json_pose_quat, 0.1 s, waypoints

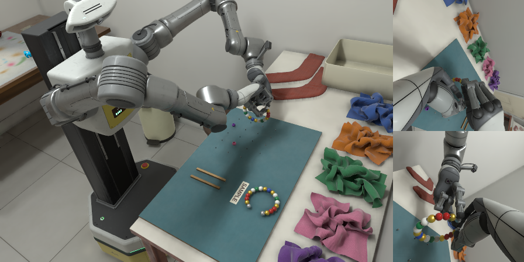R 649 133 120, 59 27 -76, 29 81 50, 1, tips 18 38 122, 19 62 123, 7 47 76, -11 43 67. L 603 139 139, 1 -100 -7, -58 -6 81, 1, tips 17 -38 134, 17 -63 135, 7 -49 68, -11 -47 60. Camera 888 -717 786, -41 64 -65, 89 45 -11
{"right": {"position": [0.649, 0.133, 0.120], "rotation": [0.272, 0.220, 0.913, 0.211], "gripper": 0.001, "thumb": [0.018, 0.038, 0.122], "index": [0.019, 0.062, 0.123], "middle": [0.007, 0.047, 0.076], "ring": [-0.011, 0.043, 0.067]}, "left": {"position": [0.603, 0.139, 0.139], "rotation": [0.649, 0.697, -0.222, 0.210], "gripper": 0.001, "thumb": [0.017, -0.038, 0.134], "index": [0.017, -0.063, 0.135], "middle": [0.007, -0.049, 0.068], "ring": [-0.011, -0.047, 0.060]}}

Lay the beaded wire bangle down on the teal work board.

{"right": {"position": [0.650, 0.133, 0.119], "rotation": [0.265, 0.264, 0.901, 0.219], "gripper": 0.000, "thumb": [0.017, 0.045, 0.119], "index": [0.020, 0.055, 0.120], "middle": [0.007, 0.047, 0.073], "ring": [-0.011, 0.043, 0.066]}, "left": {"position": [0.604, 0.138, 0.139], "gripper": 0.000, "thumb": [0.025, -0.055, 0.129], "index": [0.020, -0.046, 0.128]}}
